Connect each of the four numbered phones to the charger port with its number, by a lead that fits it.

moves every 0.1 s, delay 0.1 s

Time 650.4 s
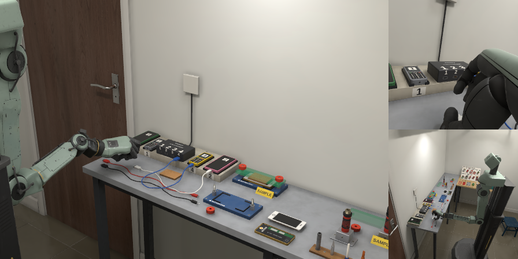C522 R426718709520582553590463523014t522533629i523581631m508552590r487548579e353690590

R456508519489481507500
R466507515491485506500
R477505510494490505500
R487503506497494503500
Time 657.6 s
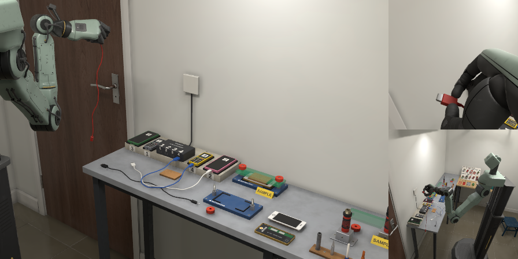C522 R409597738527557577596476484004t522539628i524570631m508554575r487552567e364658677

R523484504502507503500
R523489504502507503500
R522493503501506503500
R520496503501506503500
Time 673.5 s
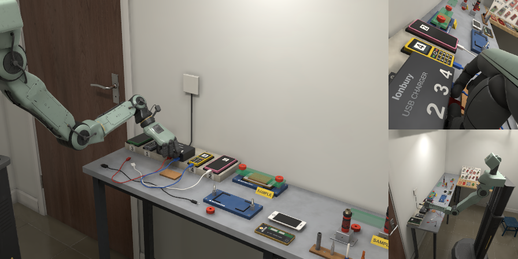C522 R476720709518598508570492429002t520541629i527570632m508554576r487551567e393670653

hold
R499501499t500498500i499502500
R497500496499499499500i500502500
R495499493497498496500t501494500i500506500m500500501r500500501
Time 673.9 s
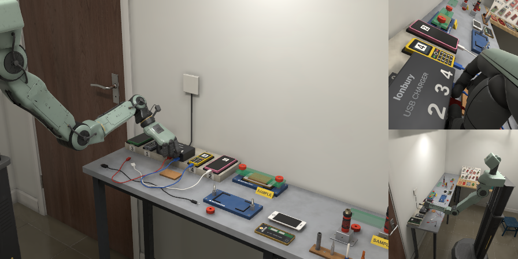C522 R476720708520598506571490430005t518539628i524573632m508554576r487551567e392671652

R492499489495496493500t502496500i499506499m500499506r500498506
R491501487495496492500t503497500i499504499m500498509r500499506
R491504488495496492500i499501499m500498509r500499506
R494505492496497494500t502500500m500500507r500499506
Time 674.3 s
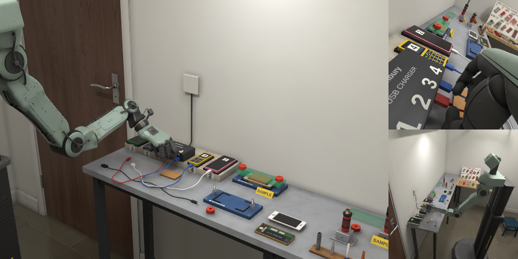C522 R473720703530595501573477436010t521536628i523577631m508552585r487550574e386677646

R497506496i500499500m500500505r500499506
R499504499r500499504
hold
Rr500500501
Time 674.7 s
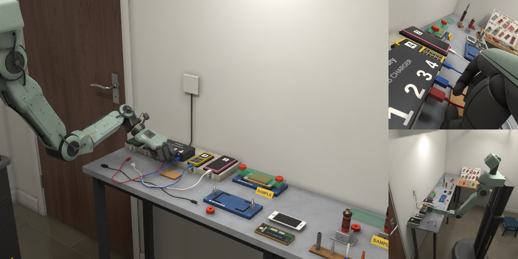C522 R472722702531595500573476436010t522535628i523577631m508552589r487549580e384678645

Rr500500501
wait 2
Rt500503500i500496500
Rt500505500i501495500
Ri501495500
Ri501495500
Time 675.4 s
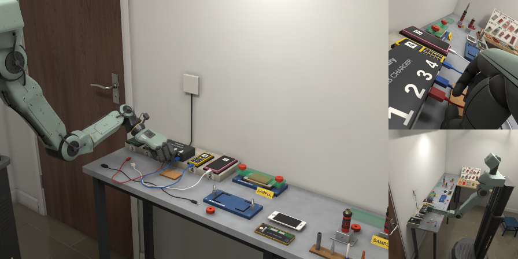C522 R472722702531595500573476436004t522539628i524573631m508552589r487549580e384678645

Ri500495500
Rt500501500i500495500
Rt500503500i500495500
Rt500504500i501495499
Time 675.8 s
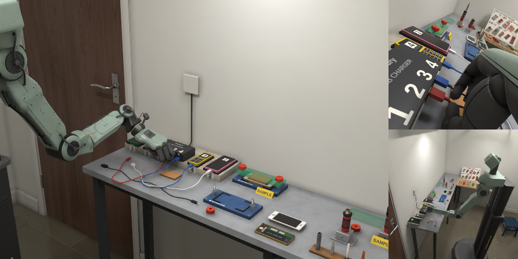C522 R472722702531595500573476436000t522541628i524567631m508552589r487549580e384678645

Rt500504500
Rt500504500i501496499
Rt500504500i500496499
Rt500504500
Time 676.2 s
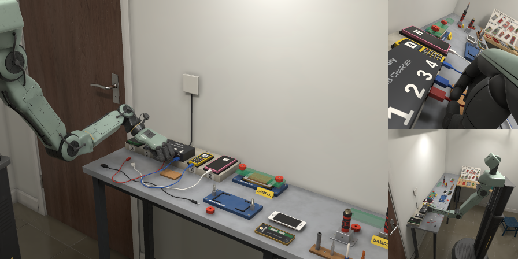C522 R472722702531595500573476436000t522545629i525563631m508552589r487549580e384678645

Rt500505500i501496499
Rt500503498i500498499
R501501500500502500500t501507496i501494496m500500498r500500497
R502501502500505500500t501511494i502490494m500500496r500500496
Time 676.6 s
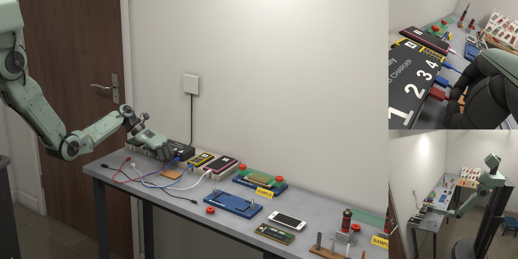C522 R472722702531595500572476435000t522546629i525563631m508552589r487549579e385677645

R502501504500507499500t501512494i502489494
R502500506499507498500m500500496r500500497
R504499507499506499500t501511494m500500496r500500497
R504499508501505502500m500500496r500500497
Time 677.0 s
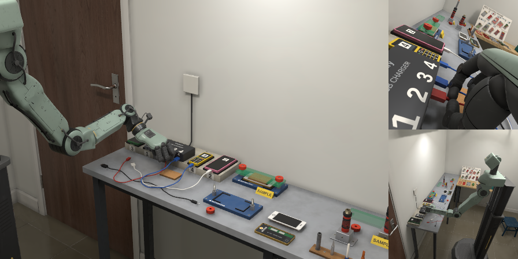C522 R473722703532594495565474429000t523546629i529561631m508552584r487549575e387674651

R505499509502503502500m500500496r500500497
R506499509m500500496r500501497
R506499508500500499500t502511494m500500496r500501497
Ri498491494r500501497
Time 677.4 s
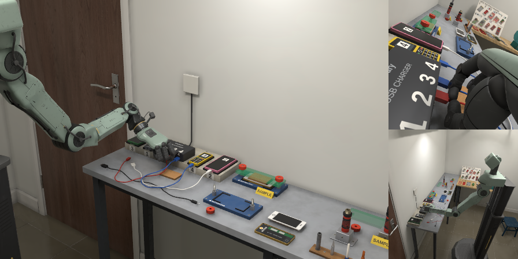C522 R473722703531595495563476426000t521547629i529560630m508552578r487550571e389672653

Rm500501498r500501497
Rt503511494
Rm500502499r500501498
R503499505t503510495i499492495m500501500r500501500
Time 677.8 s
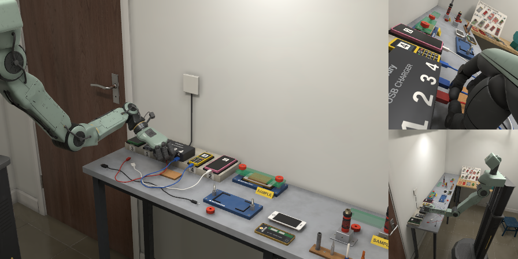C522 R473722704532595495563476426000t520547629i528561630m508553576r487551568e389672653

R501499502t503502497i499499497m500499505r500499505
R501499501t503494499i498508499m500500507r500497508
R501500501t503491500i497512500m500498510r500497509
R501498501t504491501i497513501m500499509r500499507
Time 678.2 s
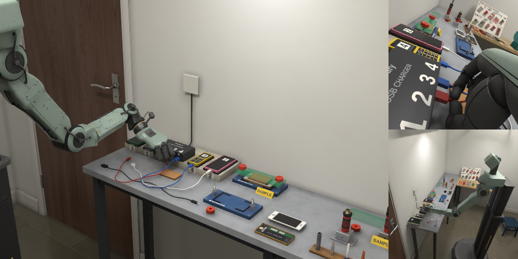C522 R473722704532595496563476426000t521543628i526568629m508553583r487548575e388672652

R500496500500500501500i498507501m500500506r500500505
R499493498504497503500t500498500m500500503
R499491496509493507500t499500500i500499500m500501501
R499490495511490509500
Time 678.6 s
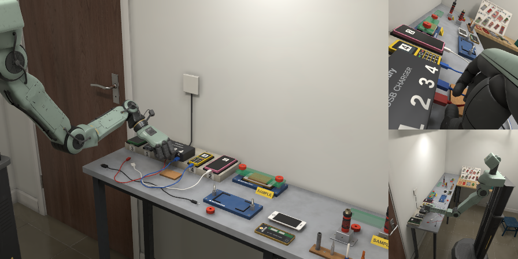C522 R473719703525597506570487429006t522538628i524575630m508552589r487548580e388675648

R499491495511490508500t500501500
R499493497509493507500
R500496499505496504500
hold
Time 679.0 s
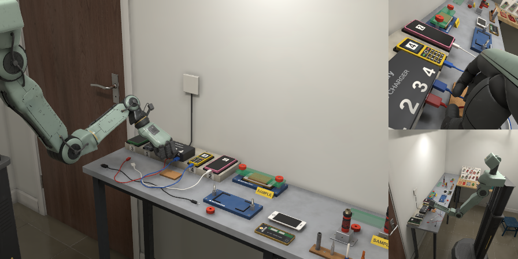C522 R472716703515597518576500435006t522539628i524574630m508553590r487548580e387679641

hold
hold
R499497500502500498500t500498500i500502500
R497493500504500495500
R492491502507500492500
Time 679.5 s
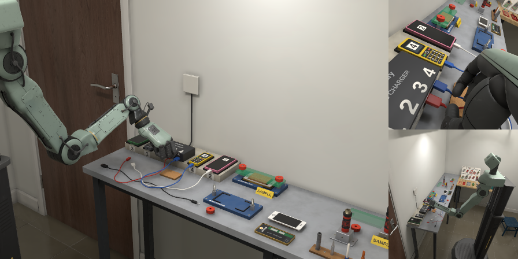C522 R472715703519596521577499436007t522537628i524576630m508553590r487548580e385680639

R487491503510500489500
R479493505514499486500
R472496507518498484500
R467499508519498483500
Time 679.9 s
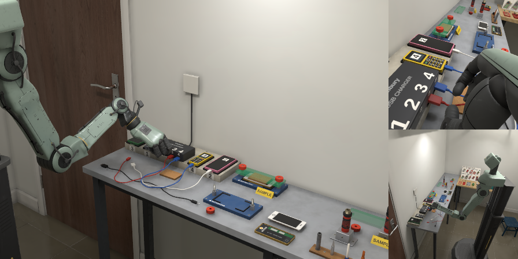C522 R464711706536584540577497436008t522537628i524576630m508553590r487548580e374686628

R465502510518498484500
R463505511515496488500
R460509512510495493500
R457512513503495499500
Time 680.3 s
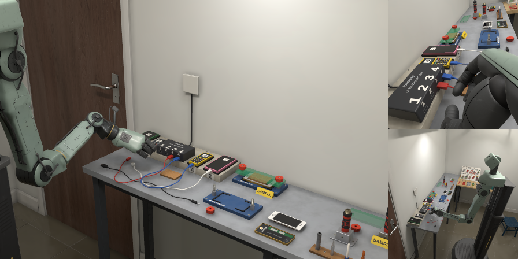C522 R450712711548567557579496439008t522537628i524576630m508553590r487548580e363690615

R456515513498494504500
R460515512495494507500
R466514510493494507500
R475510508494496506500
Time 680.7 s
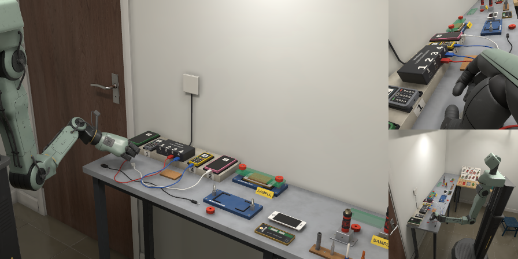C522 R432718716539571559584499445008t522537628i524576630m508553590r487548580e361690614

R485507505496497505500
R493503502
hold
hold
